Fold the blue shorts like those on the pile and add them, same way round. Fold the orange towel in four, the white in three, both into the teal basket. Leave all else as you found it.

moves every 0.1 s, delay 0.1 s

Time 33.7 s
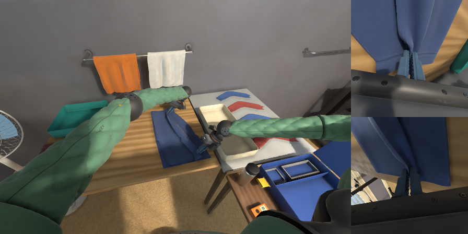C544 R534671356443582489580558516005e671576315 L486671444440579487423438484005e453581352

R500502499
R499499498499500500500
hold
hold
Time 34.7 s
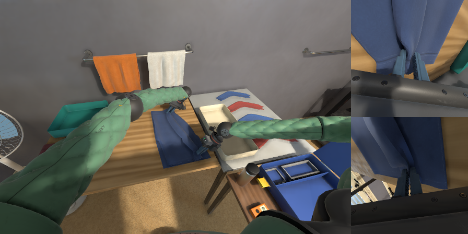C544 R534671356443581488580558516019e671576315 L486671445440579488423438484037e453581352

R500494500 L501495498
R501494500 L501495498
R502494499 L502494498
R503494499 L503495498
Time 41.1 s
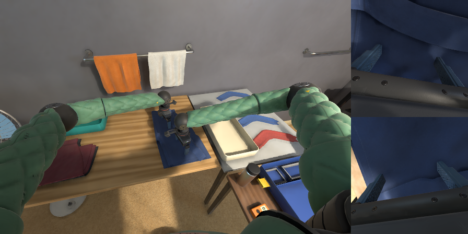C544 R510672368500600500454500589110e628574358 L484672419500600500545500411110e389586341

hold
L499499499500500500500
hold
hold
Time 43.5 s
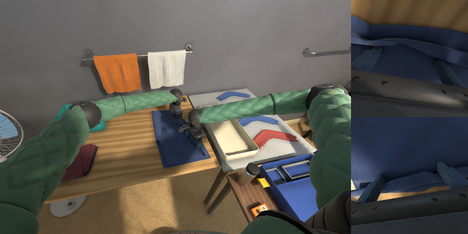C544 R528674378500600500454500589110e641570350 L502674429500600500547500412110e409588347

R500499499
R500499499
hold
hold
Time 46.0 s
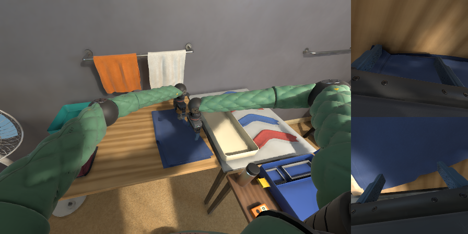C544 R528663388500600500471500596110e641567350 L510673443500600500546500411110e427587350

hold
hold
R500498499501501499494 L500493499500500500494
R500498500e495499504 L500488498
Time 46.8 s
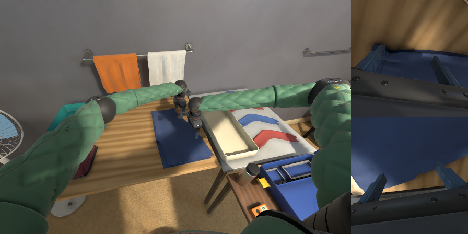C544 R528662390500600500474500596098e641565350 L509664441500600500545500411098e420581351

R499499504500501500494 L471484479500505499500
R499499503500501500500 L469489478500504499494
R500498502500501500494 L469492477500504500500
R500498502 L470494475499504500494
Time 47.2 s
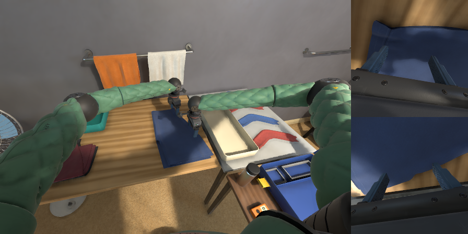C544 R529662392500600501476499597086e641566351 L497658433500600501539501408086e402578347

R499499502500501500494 L471495473499505500500
R499499502 L473496471500505500494
R498498504500501499494 L477498468500505500500
R498498505500502499500 L482500464499505500494
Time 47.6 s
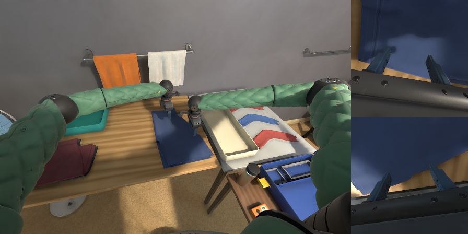C544 R529662394500600500477500597074e640566351 L485656421500600501532501405074e385577342

R498500505500502500494 L488503462499504500500
R499501505 L492506462499504500494
R499500506501501500494 L495508462499504500500
R498500506 L497509463500504500500
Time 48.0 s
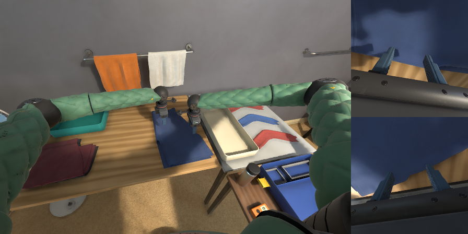C544 R529663397500600500479500598062e639566352 L480658405500600500525500403062e375578336

R498500504500501500500 L498509466500504500500
R498500503 L500509471499503500500
R499500503 L501507479e500504499
L501503487500501500500e501502500
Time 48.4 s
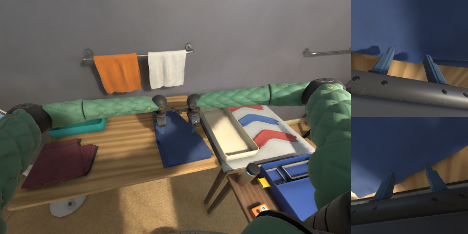C544 R528663399500600500480500598062e638567353 L480663392500600500521500402062e371580333

hold
L500499497
hold
hold
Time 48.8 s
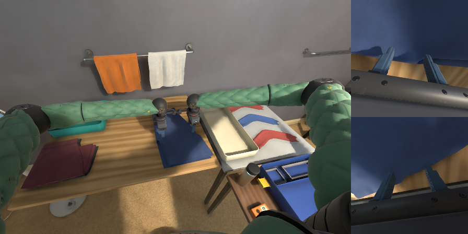C544 R528664399500600500480500598062e638567353 L480664390500600500520500402062e370580333

R499502499 L499502499
R498506499 L499506499
R498510499 L498510498
R498512499 L498513499
R498513499e491508505 L498514499
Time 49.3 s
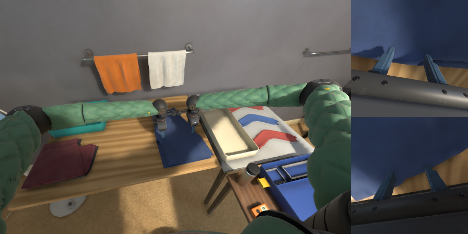C544 R528668399500600500480500598062e637569354 L480667390500600500520500402062e371583333

R498513499e492505505 L498513498
R498510499 L498510498
R499507499 L499507499
L499503499500500500500
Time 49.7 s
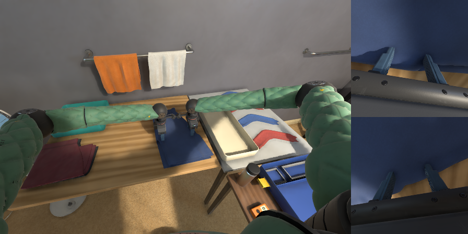C544 R527673399500600500480500598062e635571354 L479673389500600500520500402062e371586332

hold
hold
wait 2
R499499499 L500499499
R499501499 L500500499
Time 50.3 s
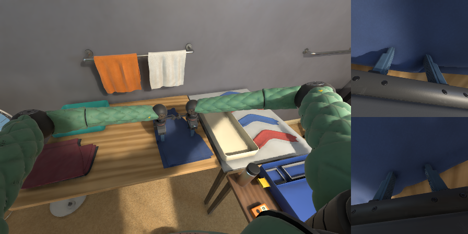C544 R527674399500600500480500598062e635571355 L479674390500600500520500402062e371586332

R499502499 L499502499
R500502499 L499502499
R500502499 L499502499
R499502499 L499502499
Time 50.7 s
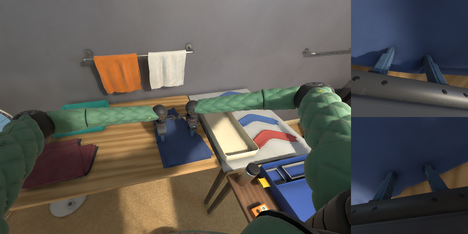C544 R527675400500600500480500598062e635572355 L479675390500600500520500402062e371586332

hold
R500502499 L500502499
hold
L499502499
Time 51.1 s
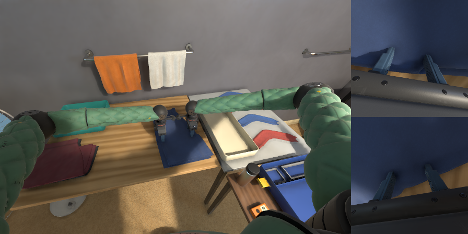C544 R527675400500600500480500598062e635572355 L479675390500600500520500402062e372587333

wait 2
R499501499500500500493 L499502499500500500493
hold
R500502499500500500493 L499502499500500500493
L499502499500500500493
hold
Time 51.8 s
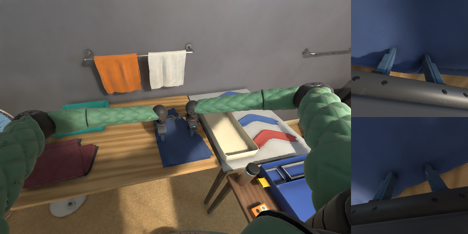C544 R527675400500600500480500598062e635572355 L479675390500600500520500402048e372587333

R500501499 L499502498500500500493
R500501499500500500493
R499501498500500500493 L499502498500500500493
hold
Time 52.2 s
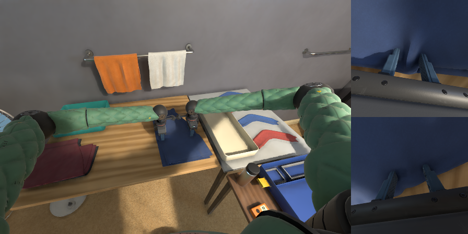C544 R527675400500600500480500598055e635572355 L479675390500600500520500402035e372587333

R500502499500500500493 L499502498500500500493
hold
R500501499500500499493 L499502499500500500493
hold
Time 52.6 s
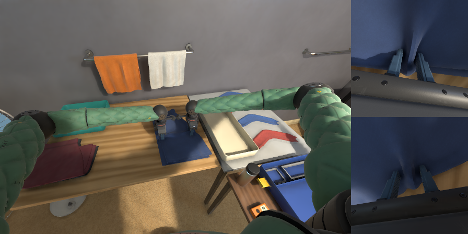C544 R527675400500600500481500598035e635572355 L479675390500600500520500402022e372587333

R500502498501500500493 L499502499500500500493
R500501498
R500501498500500500493 L499502498500500500493
hold
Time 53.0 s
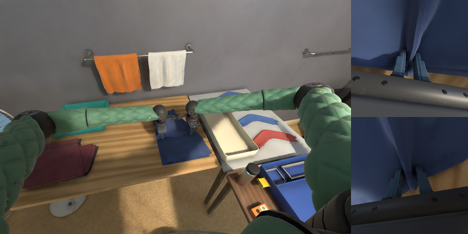C544 R527675400500600501480499598022e635572355 L479675390500600500520500402010e372587333

R499502499500500500493 L499502498499500500496
hold
R500502498500500500493 L499502499500500500500
hold
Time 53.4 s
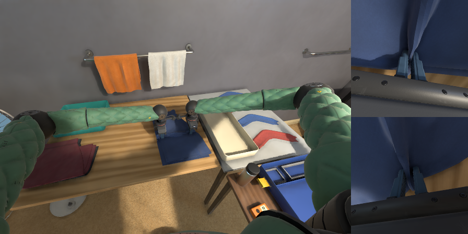C544 R527675400500600501481499598017e635572355 L479675390500600499520499402008e372587333

R500502498499500499495 L499502498500500500497
hold
hold
R500502498500500500500
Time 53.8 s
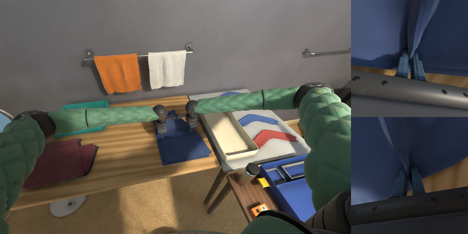C544 R527675400500600500480500598011e635572355 L479675390500600500520500402007e372587333

R500502498500500500496
hold
R500502498
hold
hold
R500502498
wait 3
R500501498
hold
R500502498499500500496
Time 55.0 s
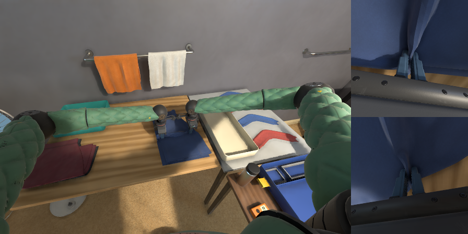C544 R527674400500600501480499598010e635572355 L479675390500600500520500402007e372587333

hold
hold
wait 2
R501500498 L499500499
R501497498 L499496499
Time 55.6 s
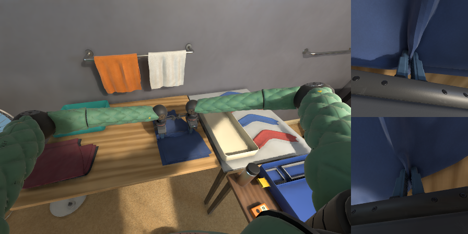C544 R527674400500600500480500598010e636572355 L479675390500600500520500402007e372587333

R500491498 L499489499
R500485498500500499497 L499482499
R499477498500500499497 L499475499
R499470498 L499470498
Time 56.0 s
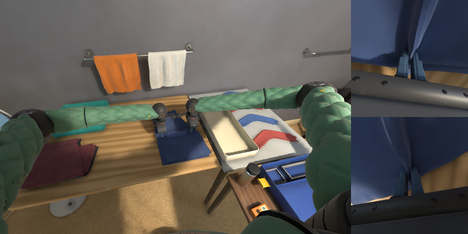C544 R527670399500600500480500598008e637569354 L479670390500600500520500402007e370583332

R499468499 L499468498
R499468499e500487502 L499468500
R499469499e500487502 L499469500
R499468501e499489502 L498468500
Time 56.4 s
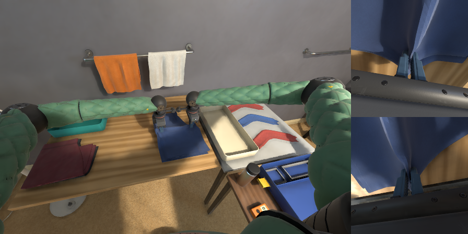C544 R527656399500600500480500598008e639563353 L479657390500600500520500402007e368576333

R499468500e498491502 L498467500
R499468499e498491502 L498467500
R498468499e497488503 L498468500
R497468500 L497468500500500501500
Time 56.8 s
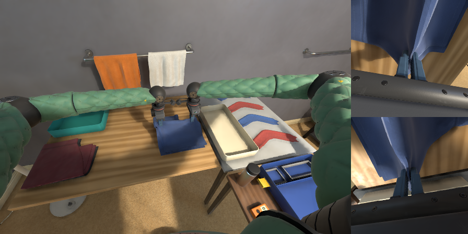C544 R527643400500600500481500598008e640557352 L479643390500600500520500402007e367569333

R496468501 L497468501
R496469501 L496469500
R495468501 L495468500
R494467500 L494468500
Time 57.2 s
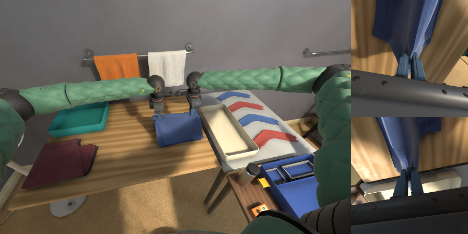C544 R525629401500600500481500598008e640552353 L477629391500600500520500402007e365562333

R492468500e491488506 L493469501e501494501
R490469501e489488508 L491469501e497486499
R486472501e485491510 L485472501e495483497
R481474501e481492513 L481473501e490488494
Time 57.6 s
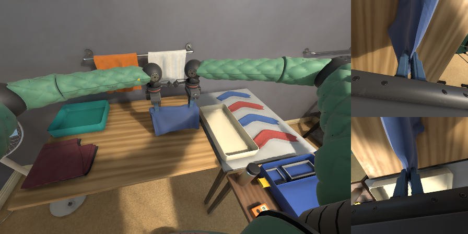C544 R522617402500600500480500598008e637546355 L474616392500600500520500402007e362555331

R476479500e477495515 L477479500e487494491
R473481500e475495516 L473481499e485494491
R473484499e473496516 L472484499e485495490
R473486498e474497515 L473486499
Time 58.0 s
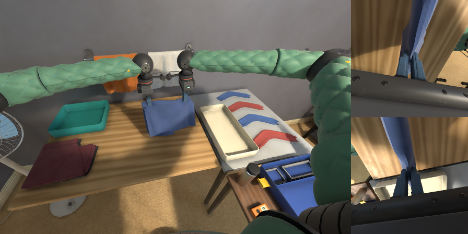C544 R512608402501600500480500598008e629543360 L464608393500600500520500402007e355551326

R476489498e477498513 L477489498
R482492499 L482492498
R488495499 L488494499
R492496499 L492496499
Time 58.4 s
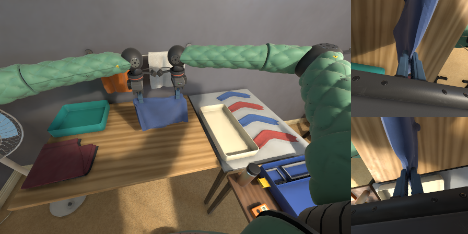C544 R503604402501600500481500598008e623541364 L455604393500600500520500402007e350549321

hold
L499498499
hold
hold
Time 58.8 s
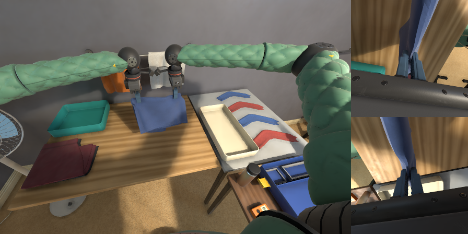C544 R501604402500600500481500598008e622541364 L453604393500600500520500402007e350549321

hold
hold
hold
hold
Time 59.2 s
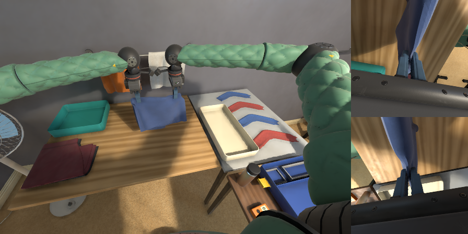C544 R501604402500600500480500598008e622541364 L453604393500600500520500402007e350549321

hold
hold
hold
hold
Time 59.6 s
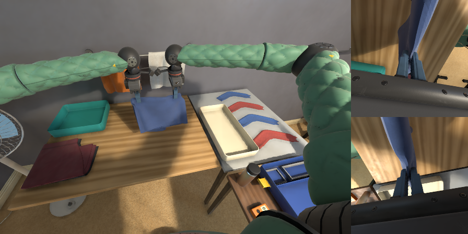C544 R501604402500600500480500598008e622541364 L453604393500600500520500402007e350549321

hold
hold
hold
hold
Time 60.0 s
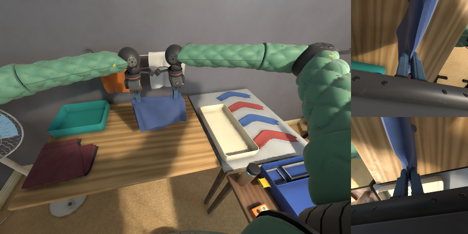C544 R501604402500600500480500598008e622541364 L453604393500600500520500402007e350549321

hold
hold
hold
hold
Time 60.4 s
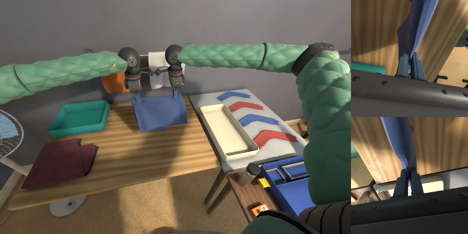C544 R501604402500600500480500598008e622541364 L453604393500600500520500402007e350549321

hold
hold
hold
hold
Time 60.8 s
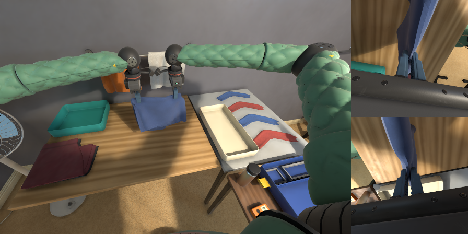C544 R501604402500600500480500598008e622541364 L453604393500600500520500402007e350549321

hold
hold
hold
hold
